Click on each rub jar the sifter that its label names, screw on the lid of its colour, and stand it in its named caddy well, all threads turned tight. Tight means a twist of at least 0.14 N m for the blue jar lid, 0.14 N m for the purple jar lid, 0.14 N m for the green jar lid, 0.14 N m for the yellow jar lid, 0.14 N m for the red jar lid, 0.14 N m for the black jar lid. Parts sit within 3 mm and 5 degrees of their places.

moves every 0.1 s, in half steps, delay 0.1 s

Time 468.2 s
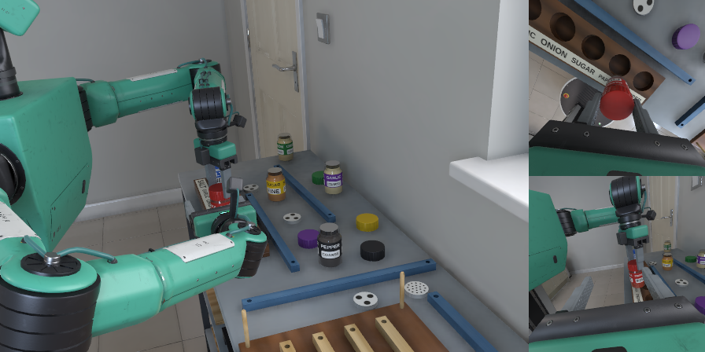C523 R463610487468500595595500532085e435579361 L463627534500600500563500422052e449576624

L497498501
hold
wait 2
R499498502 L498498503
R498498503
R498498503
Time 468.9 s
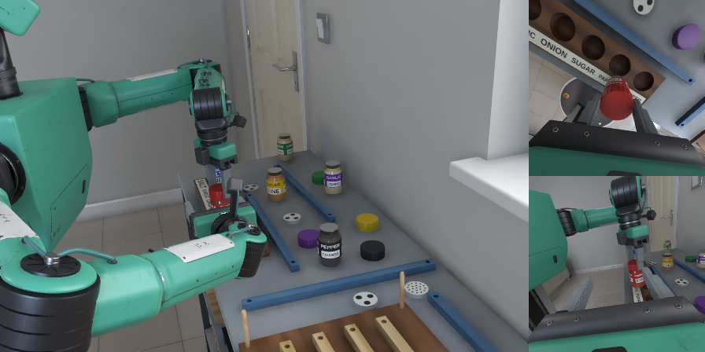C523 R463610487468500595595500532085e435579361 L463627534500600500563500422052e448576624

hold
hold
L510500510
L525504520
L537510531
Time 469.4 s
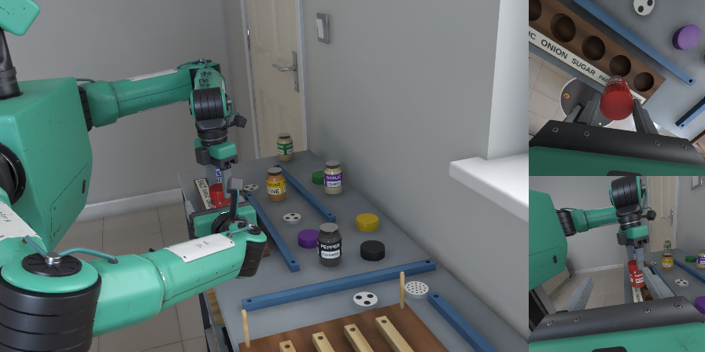C523 R463610487468500595595500532085e435579361 L463627535500600500563500422052e448576625

L539514534
L529514525
L514510512
L503506502
L499506502
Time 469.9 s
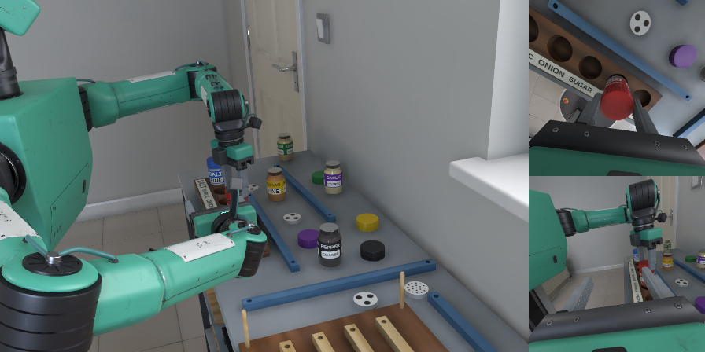C523 R463610487468500595595500532085e435579361 L471631541500600500563500422052e445579628

L497510501
L497512501
L498508499
hold
hold
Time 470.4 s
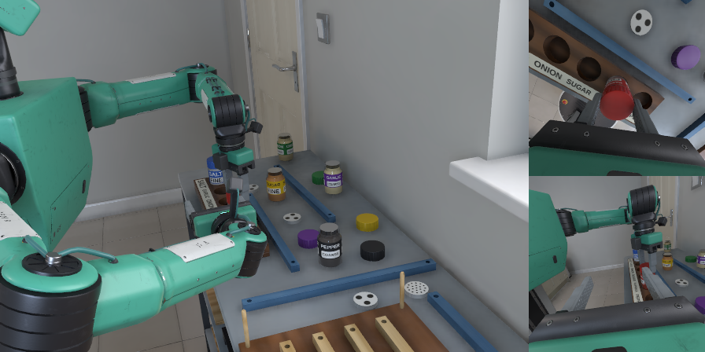C523 R463610487468500595595500532085e435579361 L472634541500600500563500422052e445580629

L497496501
L497498501
L497508501
L497518501
L497518501
L499512502500500500512
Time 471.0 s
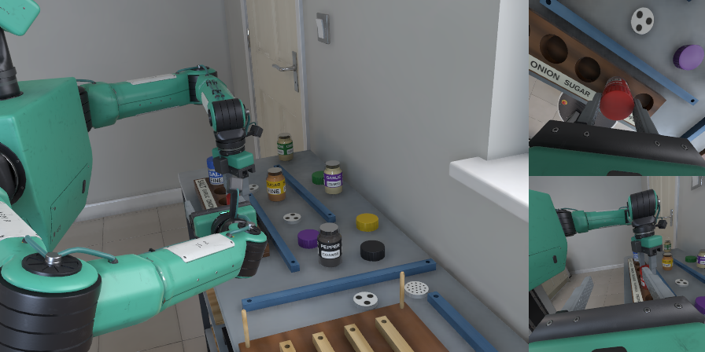C523 R463610487468500595595500532085e435579361 L471637541500600500563500422052e445581629

hold
hold
L498498499
L498496499
L498486499
L499472502500498500500
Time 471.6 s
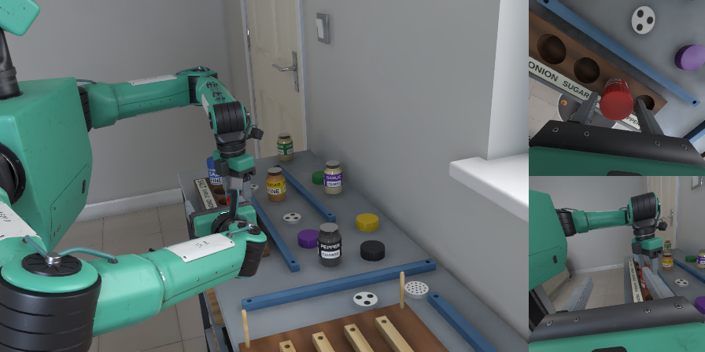C523 R463610487468500595595500532085e435579361 L472638541500600500563500422064e445582628

L507456505500492500500
L519450511500482500497
L543462522500462500500
L564482534500444500500
L587502546498424499500e495496507
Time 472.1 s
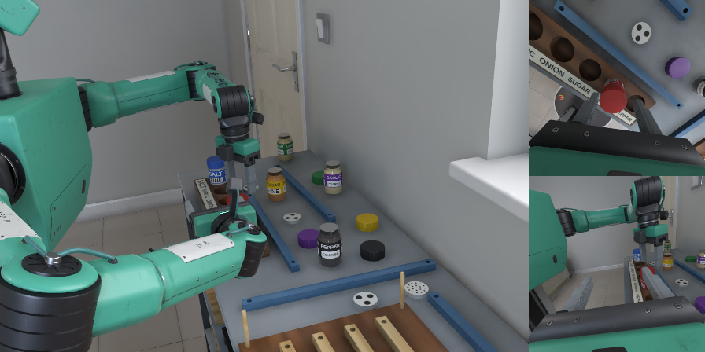C523 R463610487468500595595500532085e435579361 L476628543500600500574500432061e444578629

L600518552498414499500
L594542550501418498500
L576566541501432498500
L552582526501454498500
L530582516501472498500
